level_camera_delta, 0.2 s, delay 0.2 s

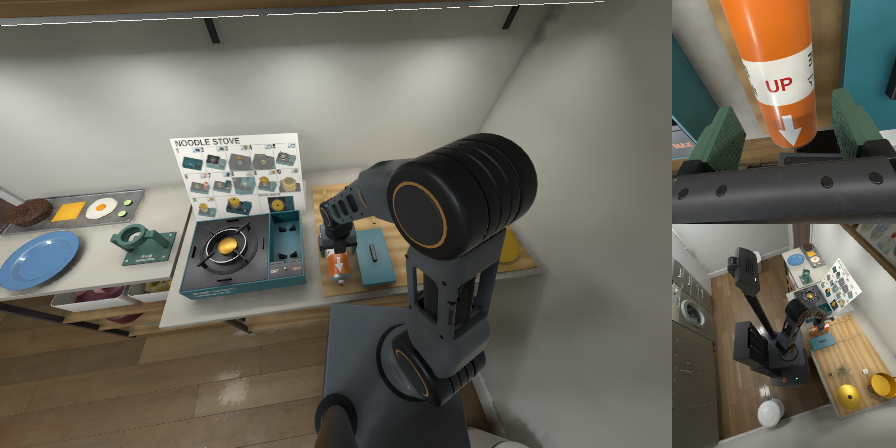R 5 613 330, 0 100 0, 99 0 14, 80. Base. Camera 715, 0 82 57, 100 0 0

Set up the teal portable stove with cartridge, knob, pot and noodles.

R499518501500500500500 B500500500
